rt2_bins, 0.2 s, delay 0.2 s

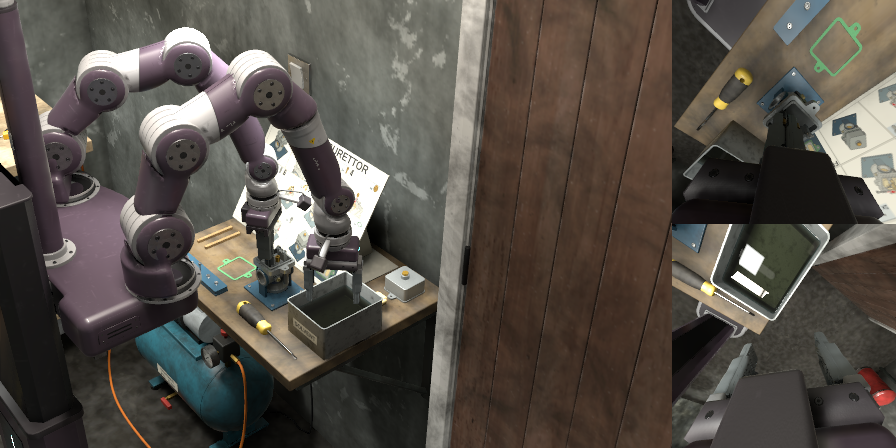R 372 -271 184, 1 0 -100, 70 -71 1, 79. L 404 1 119, 0 0 -100, 81 58 1, 6. Base. Camera -500 -1341 1255, 53 64 -55, 77 -63 0

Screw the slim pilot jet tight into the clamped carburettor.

0 128 128 128 128 128 128 39 128 128 127 128 129 85 254 128 128 128
